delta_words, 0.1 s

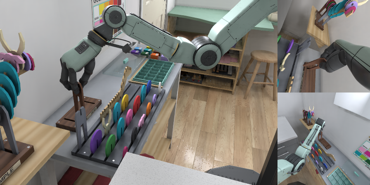R -195 422 762, -21 96 16, -71 -4 -70, 2, tips 20 44 148, 31 63 150, 9 65 150, -14 52 67. Base. Camera 580, 2 50 87, 100 -3 0

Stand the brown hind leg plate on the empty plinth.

R left 8 down 2 away 4 ccw 9 close 2t502510497i498494498m499496498r500500500 B500500500
